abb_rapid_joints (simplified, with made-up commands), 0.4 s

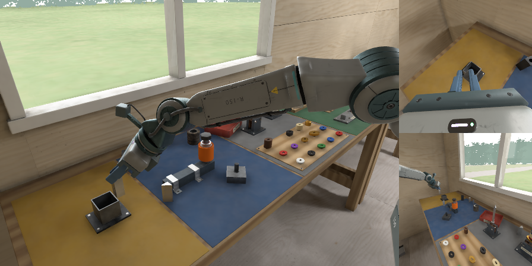R joints -34 48 -23 64 -142 -27 -27, 800 311 1009, 65 30 -70, 42 -91 0, 15. Torso joints 471. Base. Camera 374 655 1381, 44 -77 -46, -88 -48 -2
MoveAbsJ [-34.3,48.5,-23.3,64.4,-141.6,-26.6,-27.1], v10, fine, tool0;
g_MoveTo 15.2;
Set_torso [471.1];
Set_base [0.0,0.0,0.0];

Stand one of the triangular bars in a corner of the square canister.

MoveAbsJ [-33.7,52.1,-24.6,58.1,-141.7,-29.3,-25.0], v80, fine, tool0;
g_MoveTo 0.0;
